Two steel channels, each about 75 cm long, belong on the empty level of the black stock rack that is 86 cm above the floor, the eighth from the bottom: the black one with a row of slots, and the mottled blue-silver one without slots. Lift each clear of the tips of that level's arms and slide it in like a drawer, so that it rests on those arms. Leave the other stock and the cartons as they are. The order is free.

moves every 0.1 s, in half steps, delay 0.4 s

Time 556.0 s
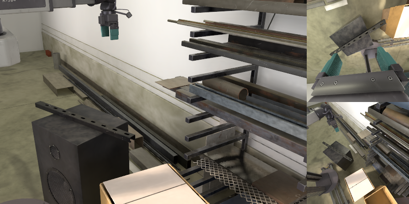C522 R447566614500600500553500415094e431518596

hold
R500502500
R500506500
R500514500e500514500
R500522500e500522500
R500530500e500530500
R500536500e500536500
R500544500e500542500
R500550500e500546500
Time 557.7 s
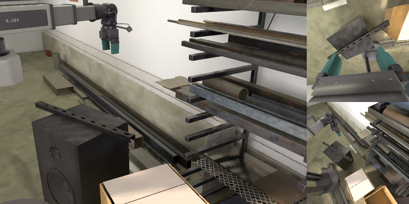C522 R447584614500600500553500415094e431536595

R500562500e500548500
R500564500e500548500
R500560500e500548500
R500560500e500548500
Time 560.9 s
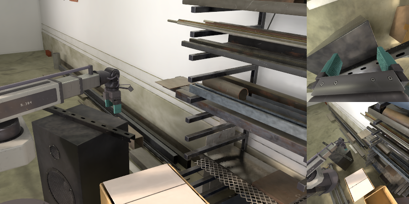C522 R447661614500600500553500415094e431613595

R483500500500514500500
R468500499500524500500
R456500497500532500500
R447500496500538500500
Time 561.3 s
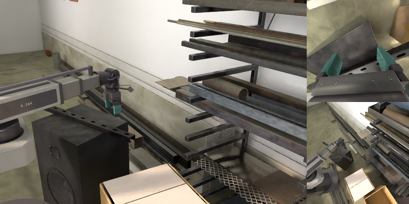C522 R446662614500600500553500415094e430614595

R445500497500540500500
R444500498500540500500
R444500498500542500500
R444500498500542500500
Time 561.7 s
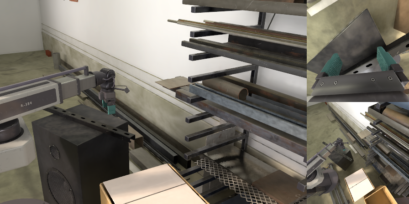C522 R440662614500600500537500407094e425614595

R444500498501542502500
R444500498501540502500
R444500500500540500500
R444500500500540500500
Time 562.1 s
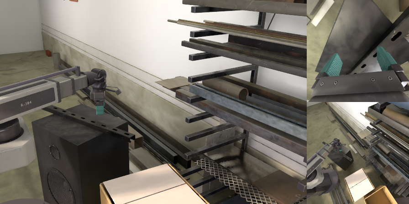C522 R429662614501600500509500400094e415614593

R444500498500542500500
R444500498501542502500
R445500497501540502500
R452500499500534500500
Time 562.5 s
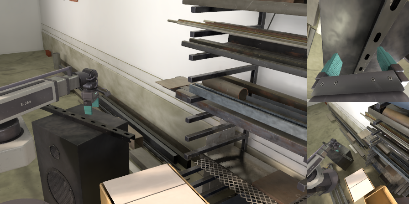C522 R417662613501600500481500402094e406614592

R461500498500530500500
R472500500500520500500
R480500499501514502500
hold
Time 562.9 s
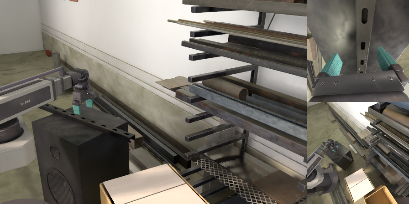C522 R408662613500600500457500410094e396614591

hold
R500500500500500500500
hold
hold
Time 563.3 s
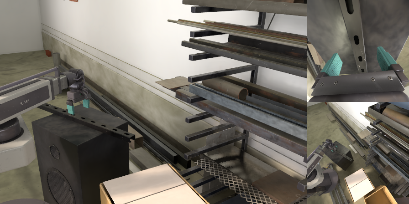C522 R401662613500600500443500418094e391614590

R500504500
R500518500e500518500
R500536500e500534500
R500550500e500546500
R500558500e500550500
R500558500e500550500
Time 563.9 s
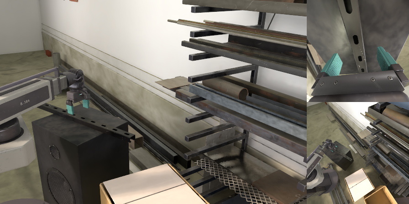C522 R401663613500600500443500418094e391614590

R500552500e500548500
R500538500e500538500
hold
hold
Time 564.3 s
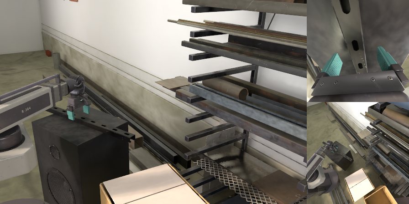C522 R401672613500600500443500418094e391622590

hold
R500498500500500500460
R500500500500500500460
R500500500500500500460
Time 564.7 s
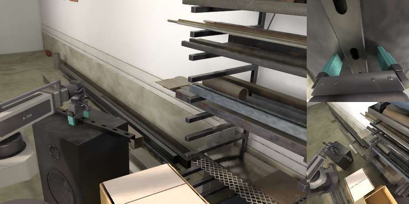C522 R401678613500600500443500418094e391629590

hold
R500500500500500500460
R500500500500500500460
R500500500500500500460
R500500500500500500460
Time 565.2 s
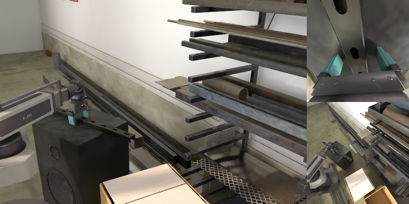C522 R401678613500600500443500418085e391629590

R500500500500500500460
R500500500500500500460
hold
hold
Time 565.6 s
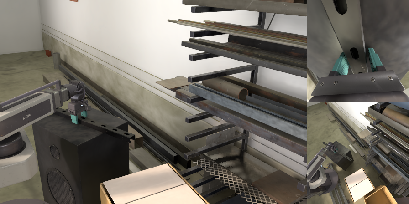C522 R401678613500600500443500418049e391629590

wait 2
R500496500
R500488500e500488500
R500474500e500474500
R499458498e500462500
R500436500e500452500
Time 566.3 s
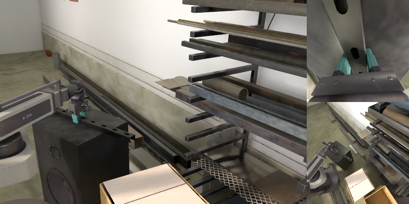C522 R401678613500600500443500418041e391629590

R499426498e500450500
R500426500e500450500
R500430500e500452500
R500430500e501452502
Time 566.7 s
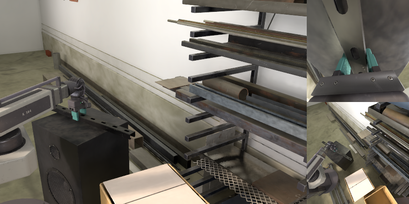C522 R401672613500600500443500418041e391625590

R499428498e500452500
R499428498e500452500
R500428500e500452500
R500430500e501452502
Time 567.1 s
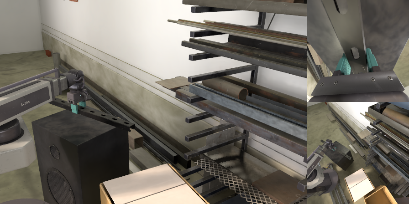C522 R401662613500600500443500418041e391615590

R500436500e500452500
R499446498e500456500
Re500476500
hold
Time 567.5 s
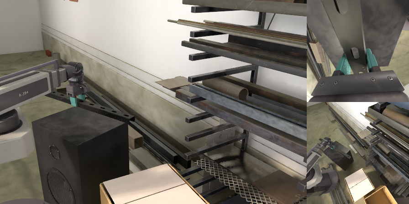C522 R401652613500600500443500418041e391605590

R498500501
Re501510502
Re501508502
Re500510500
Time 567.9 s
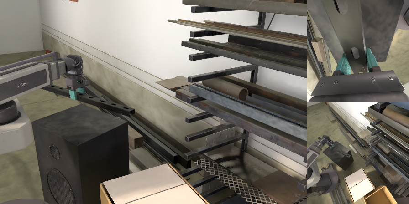C522 R401644613500600500443500418041e391595590

Re501506502
Re501508502
R507498495e505508496
R521498488503502497500e511508485
R541498478508502493500e522508468
R568498464515506488500e534510449
R587496452518506485500e546508434
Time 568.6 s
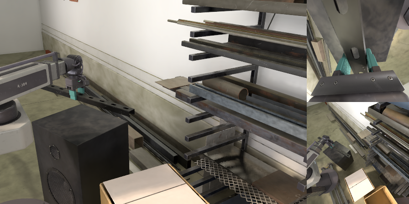C522 R401644613500600500443500418041e391596590

R598494444519510482500e549508426
R601490440518510480500
R603488438518510480500e546508425
R602488436518510478500e546508425
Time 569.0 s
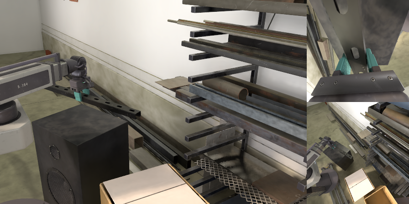C522 R411644608504600508442509419041e395596584

R601486432518510478500e545510425
R599484433519512478500e543508428
R598480431519510478500e545508427
R598478431518512478500e545508432
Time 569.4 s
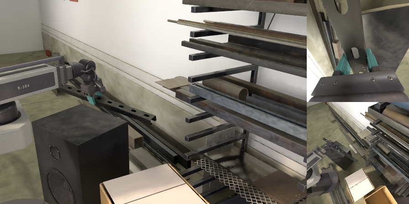C522 R431643597514596522441526424041e406595569

R598476431518512478500e544506434
R595474430518512478500e544506436
R595472428517512477500e546508434
R595470428517512477500e544506436
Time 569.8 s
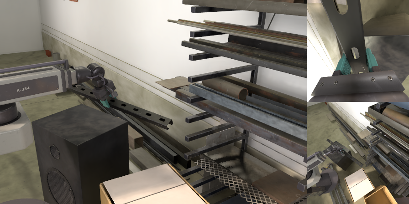C522 R450640584527590535442544432041e416596553

R595468428517512477500e549506437
R592468427518512478500e549506437
R590466426518514478500e550506439
R591464425519514478500e550506439
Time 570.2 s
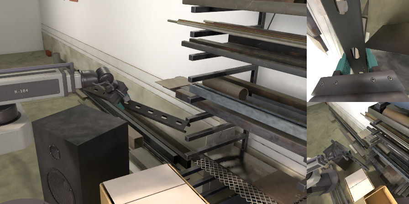C522 R469635571540580545445560442041e426596540

R591462425517514477500e552506440
R591460425517512477500e554504439
R589458424517512477500e555504441
R587456424519514478500e557504440
